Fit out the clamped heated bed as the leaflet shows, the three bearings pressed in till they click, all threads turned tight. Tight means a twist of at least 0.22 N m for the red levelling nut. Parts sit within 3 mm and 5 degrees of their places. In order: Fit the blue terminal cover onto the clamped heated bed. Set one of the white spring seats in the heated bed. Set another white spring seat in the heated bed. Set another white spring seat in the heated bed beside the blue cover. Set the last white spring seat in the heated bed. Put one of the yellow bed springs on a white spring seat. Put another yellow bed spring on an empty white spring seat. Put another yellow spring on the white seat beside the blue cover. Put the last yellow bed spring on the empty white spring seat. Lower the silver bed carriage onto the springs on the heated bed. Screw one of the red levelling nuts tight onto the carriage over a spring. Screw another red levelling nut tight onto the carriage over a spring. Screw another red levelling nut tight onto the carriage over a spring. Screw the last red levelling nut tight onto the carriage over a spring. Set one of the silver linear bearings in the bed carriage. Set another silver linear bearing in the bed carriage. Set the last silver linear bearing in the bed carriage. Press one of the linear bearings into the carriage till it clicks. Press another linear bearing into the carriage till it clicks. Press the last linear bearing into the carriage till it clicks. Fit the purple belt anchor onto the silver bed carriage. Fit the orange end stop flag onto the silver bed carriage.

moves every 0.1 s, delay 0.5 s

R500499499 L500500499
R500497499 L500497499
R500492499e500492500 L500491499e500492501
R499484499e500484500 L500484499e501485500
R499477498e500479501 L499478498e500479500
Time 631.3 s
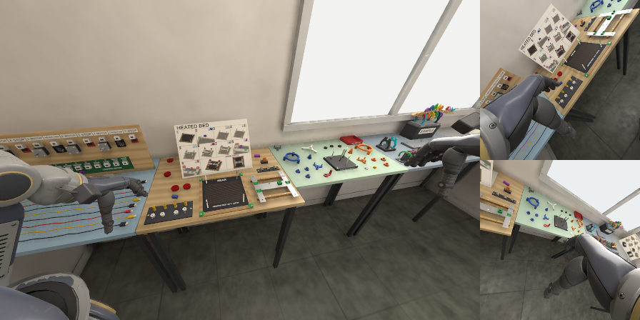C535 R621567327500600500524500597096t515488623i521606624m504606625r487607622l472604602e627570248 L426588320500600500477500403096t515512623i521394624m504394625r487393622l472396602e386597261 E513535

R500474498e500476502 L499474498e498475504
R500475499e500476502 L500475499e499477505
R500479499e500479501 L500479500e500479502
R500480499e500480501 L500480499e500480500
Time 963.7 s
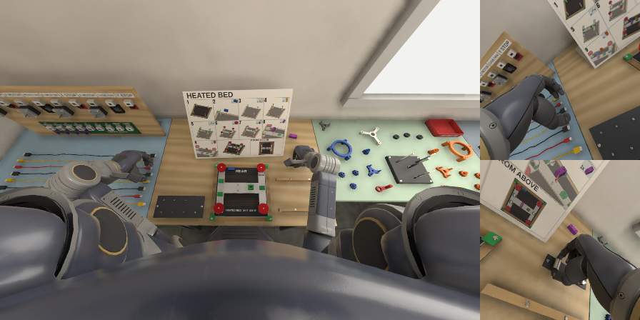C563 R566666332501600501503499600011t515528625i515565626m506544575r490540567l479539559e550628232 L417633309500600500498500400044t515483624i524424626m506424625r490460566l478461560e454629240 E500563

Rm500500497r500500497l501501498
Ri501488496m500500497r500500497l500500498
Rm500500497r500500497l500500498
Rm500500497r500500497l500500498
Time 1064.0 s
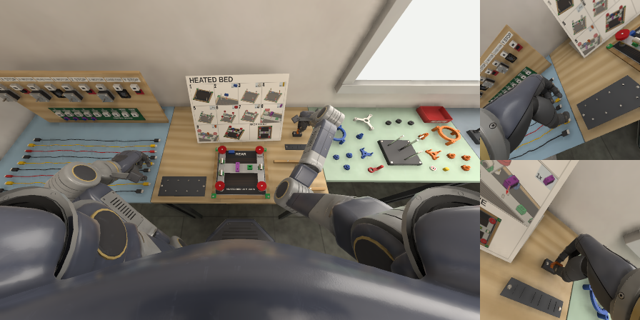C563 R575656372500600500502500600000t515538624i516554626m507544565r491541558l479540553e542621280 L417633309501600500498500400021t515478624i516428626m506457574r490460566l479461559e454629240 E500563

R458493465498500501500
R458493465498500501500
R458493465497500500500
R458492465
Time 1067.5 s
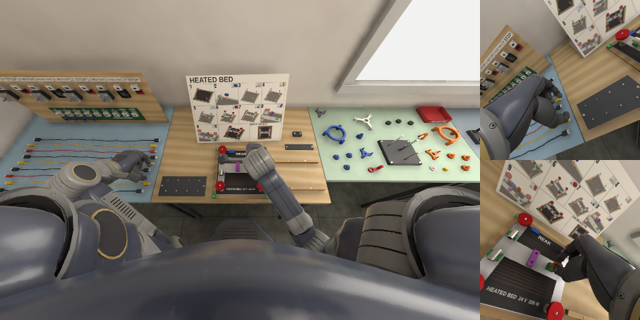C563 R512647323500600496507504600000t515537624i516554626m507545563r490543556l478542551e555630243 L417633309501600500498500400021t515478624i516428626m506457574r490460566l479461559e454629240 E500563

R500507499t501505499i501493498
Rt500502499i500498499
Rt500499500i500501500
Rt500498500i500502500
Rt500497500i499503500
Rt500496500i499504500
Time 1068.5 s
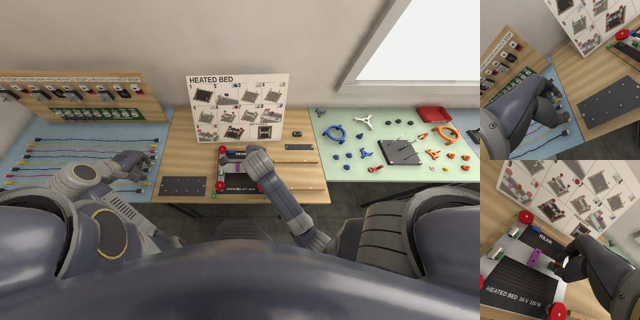C563 R512649322500600496507504600000t515536624i516556626m507545563r490543556l478542551e556630243 L417633309501600500498500400021t515478624i516428626m506457574r490460566l479461559e454629240 E500563

Rm499501504r500500504l500500502
R501500499m500500502r500500502l500500502
Rm500500502r500500502
Rm500500502r500500502
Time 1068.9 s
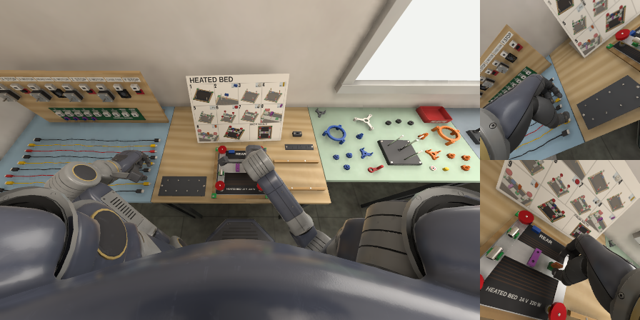C563 R512649322500600496507504600011t515529624i515564626m507545566r490542559l478540553e556630243 L417633309501600500498500400021t515478624i516428626m506457574r490460566l479461559e454629240 E500563

Rm500500502l500500502
Rr500499501
hold
R500499499l501500501
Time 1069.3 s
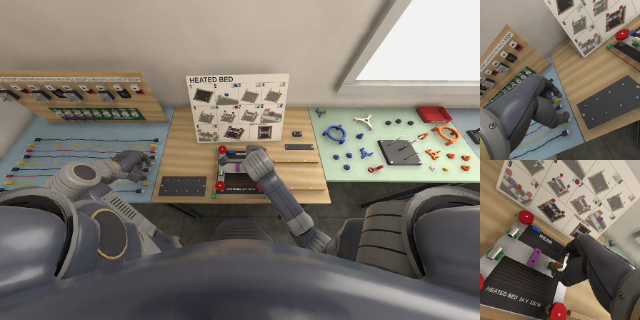C563 R512649322500600496507504600012t515528624i515566626m506544571r490541564l478540557e556630243 L417633309501600500498500400021t515478624i516428626m506457574r490460566l479461559e454629240 E500563

R500494499
R502488499t500496500i500503499
R508483498t500488500i500512499
R516482495500499500500t500480501i500520500
R530484492t500475500i500525500
R544488490501499500500t500474499i500524499
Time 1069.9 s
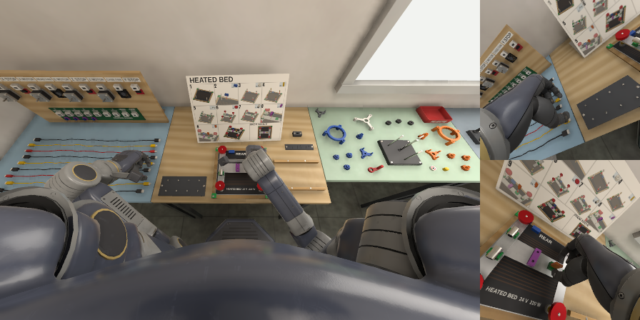C563 R512649322500600496508504600012t515528624i515566626m507544574r490540566l479539560e556630243 L417633309501600500498500400021t515478624i516428626m506457574r490460566l479461559e454629240 E500563

R549491489t500479498i500519498e530495478
R550493489501499500500
R549494489501498500500
R549495489
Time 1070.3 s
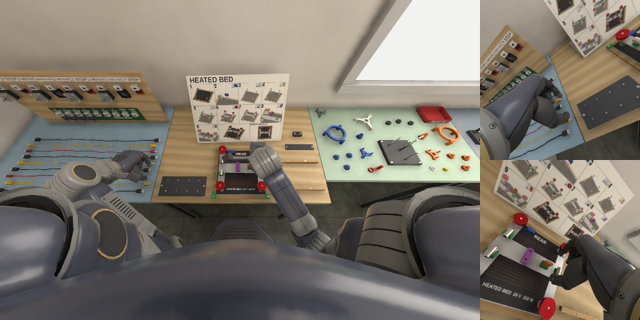C563 R518642321500600496507504600035t515513625i515582626m507544574r490540566l479539560e555630243 L417633309501600500498500400021t515478624i516428626m506457574r490460566l479461559e454629240 E500563

R549494489501499500500
R549494489e511489474
R548494489501499500500e506490478
R548495489e501493482
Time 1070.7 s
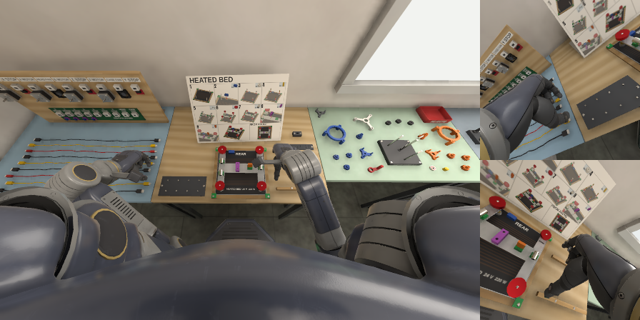C563 R539639317500600498505502600072t515488623i515605624m507544574r490540566l479539560e566628234 L417633309501600500498500400021t515478624i516428626m506457574r490460566l479461559e454629240 E500563

R549494489501499500500e498495487
R547495489e498497493
R538495491e500498498
R528496494500499500500e503500500
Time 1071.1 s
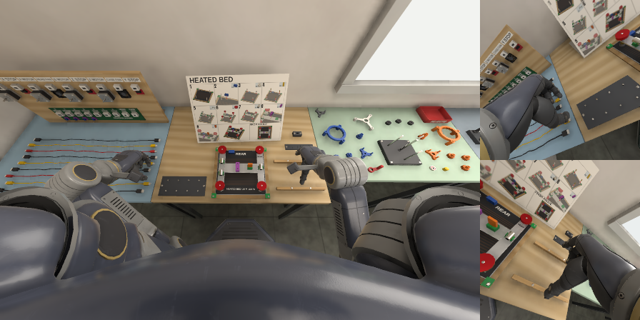C563 R560636312500600499503501600072t515487623i515606624m507544574r490540566l479539560e573623221 L417633309501600500498500400021t515478624i516428626m506457574r490460566l479461559e454629240 E500563

R515498497e502500500
Re500501500
hold
hold
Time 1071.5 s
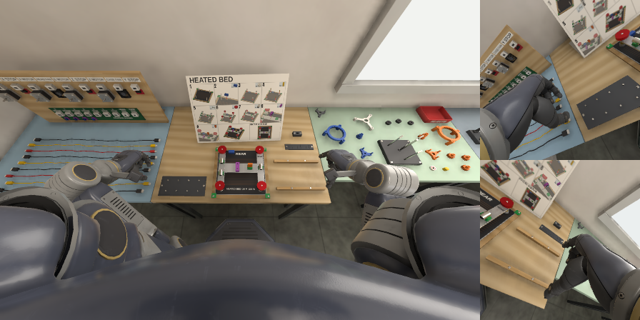C563 R581634307500600500502500600072t515487623i515606624m507544574r490540566l479539560e573620215 L417633309501600500498500400021t515478624i516428626m506457574r490460566l479461559e454629240 E500563

hold
hold
hold
R499500499
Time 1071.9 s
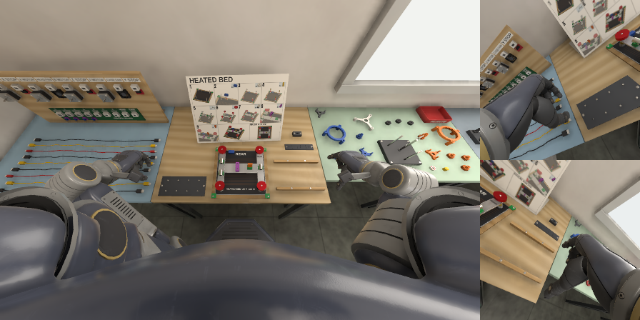C563 R587633306500600500501500600072t515487623i515606624m507544574r490540566l479539560e573620215 L417633309501600500498500400021t515478624i516428626m506457574r490460566l479461559e454629240 E500563

hold
hold
hold
hold
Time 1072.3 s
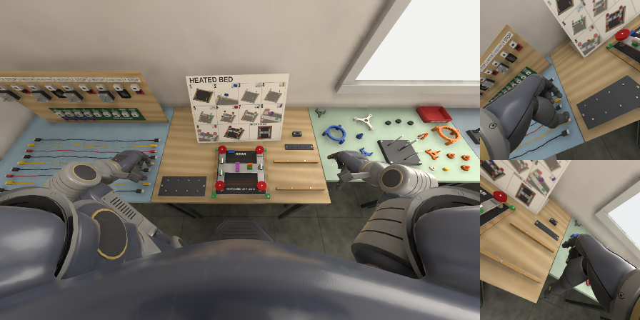C563 R587633306500600500501500600072t515487623i515606624m507544574r490540566l479539560e574620216 L417633309501600500498500400021t515478624i516428626m506457574r490460566l479461559e454629240 E500563

hold
hold
hold
hold
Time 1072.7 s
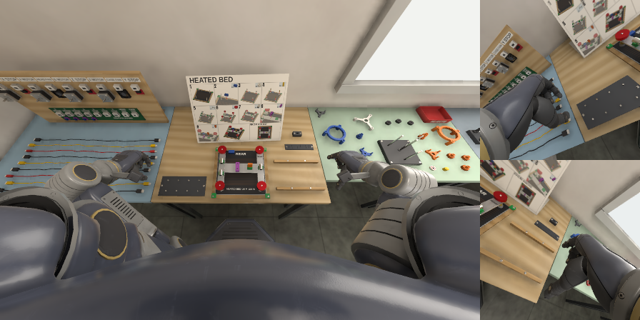C563 R587633306500600500501500600072t515487623i515606624m507544574r490540566l479539560e573620215 L417633309501600500498500400021t515478624i516428626m506457574r490460566l479461559e454629240 E500563

done
